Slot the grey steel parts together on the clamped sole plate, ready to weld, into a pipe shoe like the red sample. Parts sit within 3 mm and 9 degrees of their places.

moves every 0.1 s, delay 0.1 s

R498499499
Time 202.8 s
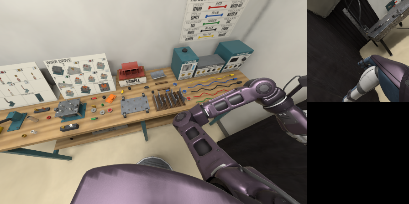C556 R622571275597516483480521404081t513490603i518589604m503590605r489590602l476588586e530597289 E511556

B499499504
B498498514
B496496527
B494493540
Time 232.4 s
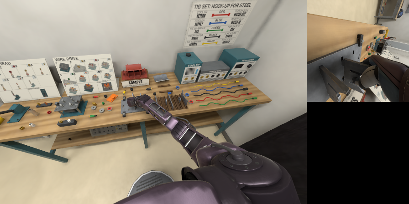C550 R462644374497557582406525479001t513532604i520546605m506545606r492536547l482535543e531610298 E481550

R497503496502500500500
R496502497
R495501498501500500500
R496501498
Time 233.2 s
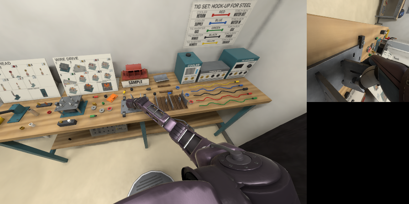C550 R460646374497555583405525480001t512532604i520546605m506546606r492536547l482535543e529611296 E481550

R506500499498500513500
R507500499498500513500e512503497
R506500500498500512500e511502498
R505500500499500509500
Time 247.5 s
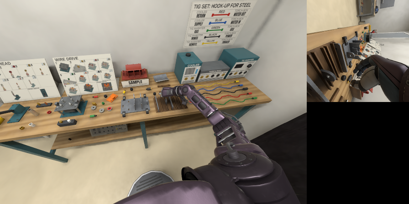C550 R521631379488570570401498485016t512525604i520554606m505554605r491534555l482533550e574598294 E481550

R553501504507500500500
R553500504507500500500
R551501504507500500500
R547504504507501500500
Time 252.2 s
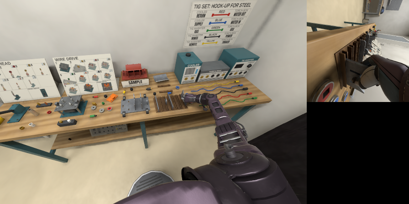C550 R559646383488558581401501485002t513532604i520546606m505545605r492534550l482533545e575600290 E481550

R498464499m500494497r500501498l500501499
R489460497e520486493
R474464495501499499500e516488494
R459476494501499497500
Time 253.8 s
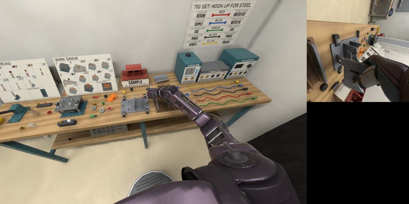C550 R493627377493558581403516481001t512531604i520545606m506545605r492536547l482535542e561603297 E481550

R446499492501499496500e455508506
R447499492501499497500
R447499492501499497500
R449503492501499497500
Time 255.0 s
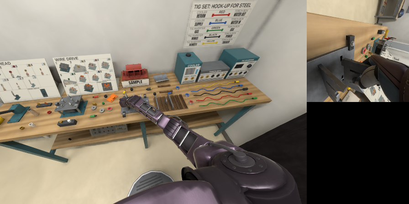C550 R450644373497557582406526479001t512531604i520545606m506545605r492536547l482535542e522607299 E481550

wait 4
R500499498
hold
Ri499494497m499495497
hold
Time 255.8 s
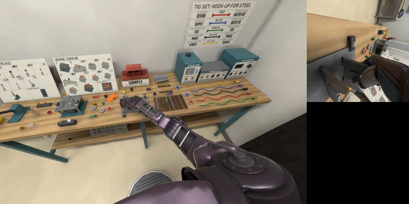C550 R450644373497557582406526479001t512531604i520545606m506545605r492536547l482535542e522607299 E481550

hold
hold
hold
hold
R500499498502500501500
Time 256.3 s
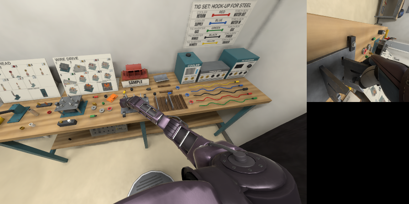C550 R450644373497557582406526479001t512532604i520546605m505546605r492536547l482535542e522607299 E481550

R499501497505501503500
R498502497506501503500
R496501497
R496501497
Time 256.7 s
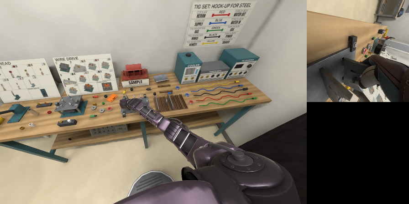C550 R450645372496552585405524481001t512532604i520546605m505546605r492536547l482535542e523609297 E481550

R496501498
R496501498
R496501498
R499501498500500503500
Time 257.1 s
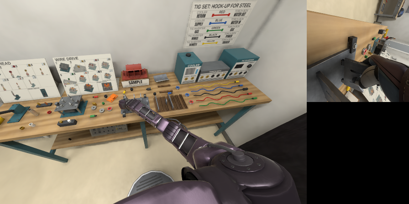C550 R448646372496552586405524481001t512532604i520546605m505546605r492536547l482535542e521609297 E481550

R503500499499500509500
R506499500498500513500
R506499500498500513500
R506500500498500512500
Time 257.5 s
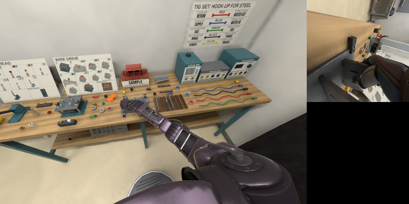C550 R449646372489552585402511481001t512532604i520546605m505547605r492536547l482535542e524610296 E481550

R505501499499500509500
R504501499499500506500
R502500499
R501499499500500501500
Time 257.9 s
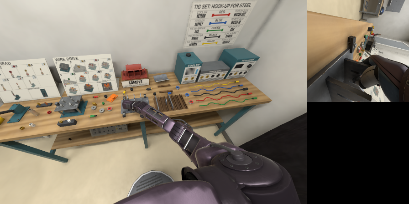C550 R451647372483552584402499481001t512532604i520546605m505546605r492536547l482535542e529610297 E481550

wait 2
R500500499t500506498i499496499m500496499
R500499499t500501500i500499500m500499500
Rt500498500i500502500m500502500
Rt500496500i500504500m500504500
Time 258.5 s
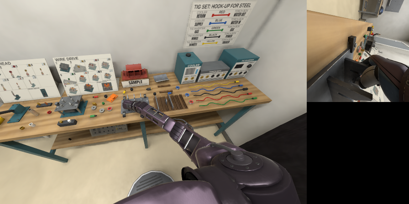C550 R451647373483552584402498481003t512531604i521547606m506547606r492536547l482535542e529610297 E481550

Rt500494500i500507500m500507500r500500501l500500501
Rt500495500r500499503l500499503
Ri499503500m500503500r500498506l500498505
Rt500499500l500499503
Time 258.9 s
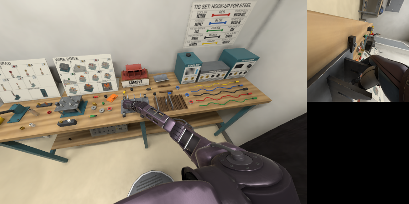C550 R451647373483552584402498481014t512526604i521553606m506553605r492535548l482535544e529610297 E481550

hold
Rr500500503l501500503
R499496498
R499488498
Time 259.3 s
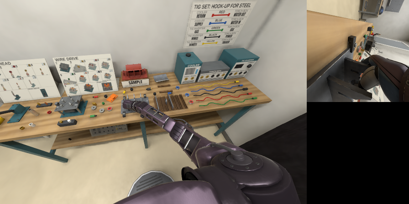C550 R451647373483552584402498481016t512525604i520554606m506554605r492534553l482533547e529610297 E481550

R501478499
R504468500499500500500r500500501e507501500
R514468500498500500500
R531477501495500499500
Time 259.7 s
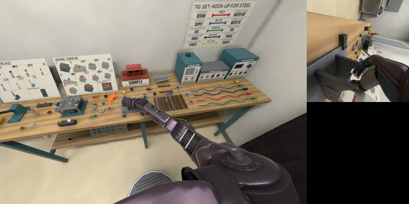C550 R452638372483553583402498481016t512525604i520554606m506554605r492534555l482533550e531610297 E481550

R544487502493500498500
R550494503492501498500
R550498503492501498500
R550499503492500498500
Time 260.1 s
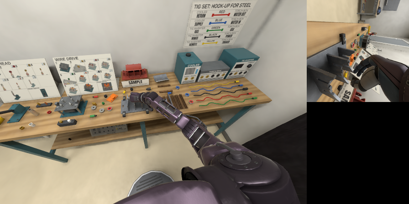C550 R469632373485560578402498482016t512525604i520554606m506554605r492534556l482533550e546608299 E481550

R550499503492500498500
R551499503492501498500e534486497
R551499503492501498500e531486496
R551499503491501498500e529485497
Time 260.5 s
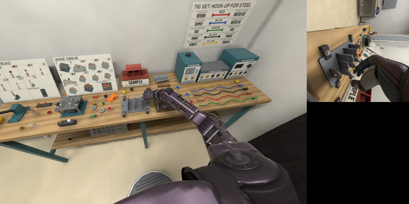C550 R491632374487569571401499483016t512525604i520554606m506554605r492534556l482533550e562602299 E481550

R551500503491501498500
R550501503492500498500
R545504503493500498500
R537510502494501498500
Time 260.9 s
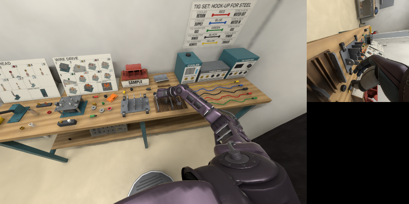C550 R513632375489578562401499484016t512525604i520554606m506554605r492534556l482533550e573595297 E481550

R525515501496501498500
R511518500
R502514499
R499507499
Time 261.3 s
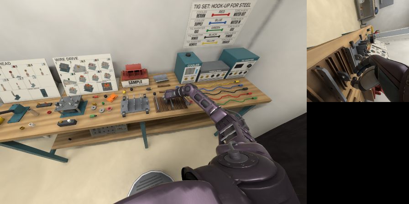C550 R524638375491582557401500484016t512525604i520554606m506554605r492534556l482533550e575595296 E481550

hold
hold
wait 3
R498499500
hold
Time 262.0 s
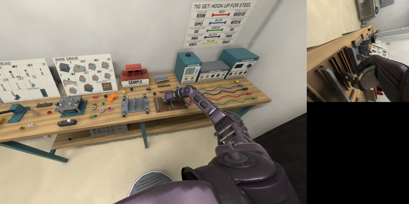C550 R524640375491582557401500485016t512525604i520554606m506554605r492534556l482533550e575595296 E481550

hold
hold
R499504499
R498509499500499500500
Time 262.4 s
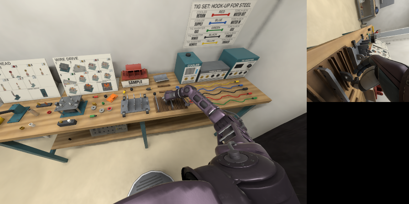C550 R524640376491582557401500485016t512525604i520554606m506554605r492534556l482533550e574595296 E481550

R498511499
R498509499
R499505499
hold
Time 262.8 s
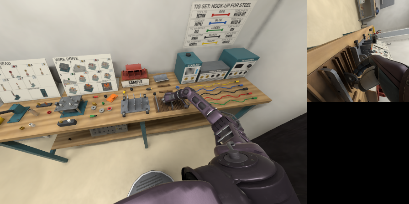C550 R524644376491582557401500484016t512525604i520554606m506554605r492534556l482533550e573597296 E481550

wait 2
Rt500505500i500494500m500495500
hold
Ri500493500m500494500
Rt500504500i500493500m500494500
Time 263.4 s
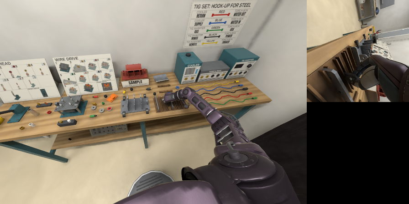C550 R524645376491582557401500484008t512529604i520549606m506549606r492534556l482533550e572597296 E481550

Rt500504500i500494499m500494499
Rt500501500i500496499m500497500
Rt501506498i499495498m499498499r500500499
Rt501512495i498493497m499497497r500500498l500500498
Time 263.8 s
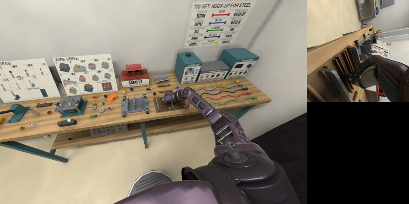C550 R524644376491582557401500484003t513529605i521545606m506545606r492534556l482533550e572597296 E481550

Rt502515494i498492496m499495496r500500497
hold
Ri498491497r500500498l501500498
Ri497491497r500500498
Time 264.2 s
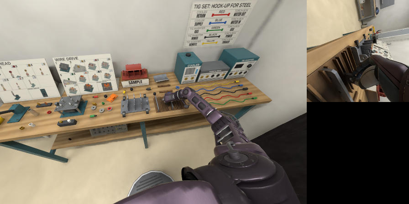C550 R524645376491582557401500484001t513531604i521545606m505545605r492534553l482533548e572597296 E481550

Rt501513496r500500498l500500498
hold
Rt501513495m500495498r500500498l500500498
R500495499
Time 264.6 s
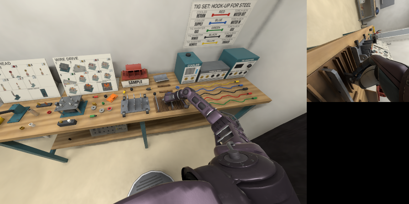C550 R524645376491582557401500484001t513531604i520545606m505545605r492533551l482533546e572597296 E481550

R500487499r500500498l500501498
R499476499
R499465499
R490462498m500494497r499501499l500501499
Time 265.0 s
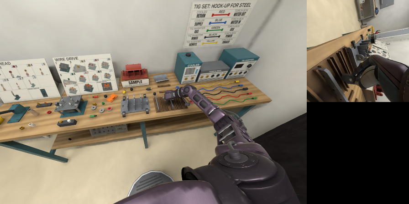C550 R523638376491582557401500484001t512531604i520545606m505546605r492533549l482534543e574595296 E481550

R475465497500499498500
R461476496500499496500
R452488495500499496500
R447496494500499496500r500501499
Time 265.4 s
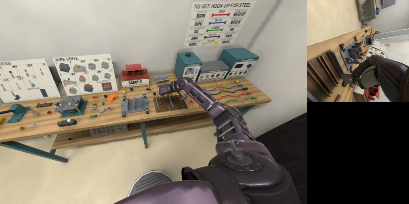C550 R512625375493582557402504483001t512531604i520545606m506546605r491534548l482535543e574591300 E481550

R446499494501499496500
R447499494501499496500
R447499494501499496500
R447499494501499495500
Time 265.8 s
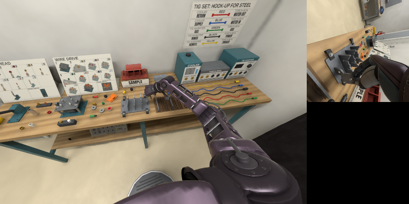C550 R490625373498582557402510482001t512531604i520545606m506546605r492535547l482535543e560594306 E481550

R447499494501499495500
R447499494501499496500
R447499493501499496500
R447499493501499495500
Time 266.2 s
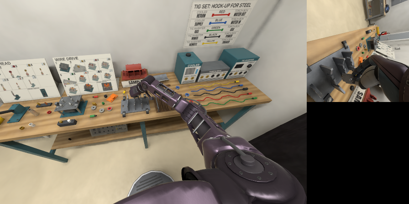C550 R468625372503582558403517480001t512531604i520545606m506546605r492535547l482535543e542594312 E481550

R447498493501499495500
R449503494501499496500
R453513494501499497500
R466524495501499497500
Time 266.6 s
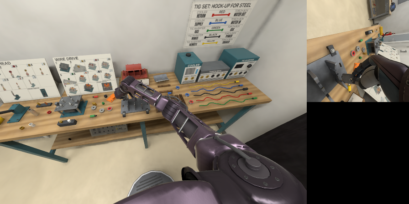C550 R446627370507581558405524479001t512531604i520545606m506546605r492535547l482535543e520590314 E481550

R483532496
R495533498
R500526499
R501516499
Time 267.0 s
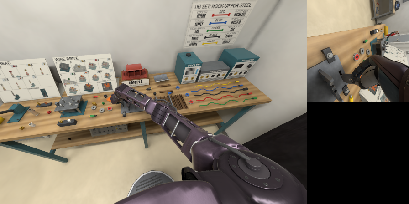C550 R439639369509580559406526479001t512531604i520545606m506546605r492535547l482535543e508590310 E481550

R500506499
hold
R500499499
hold
hold
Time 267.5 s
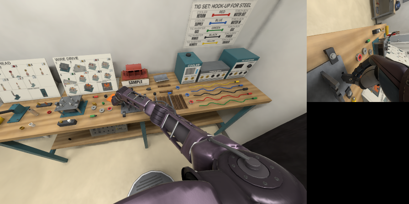C550 R439642369509580559406526479001t512531604i520545606m506546605r492535547l482535543e507591309 E481550

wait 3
Rt503513496r500501500
hold
hold
R499500498501502503500
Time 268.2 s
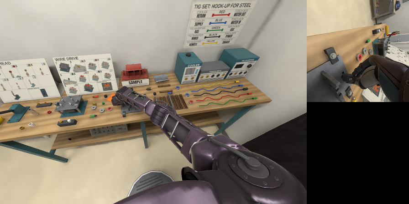C550 R439642369509580559406526479001t513531604i520545606m506545605r492536547l482535543e507591309 E481550

R498501497503506507500
R498502497503507508500
R499502498502504505500
R498502498
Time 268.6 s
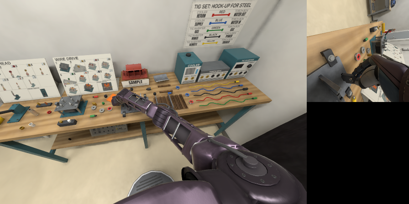C550 R439643369507579561403519486001t513531604i520545606m506545605r492536547l482535543e510594307 E481550

R497502499
R496502498
R496501498
R497501498
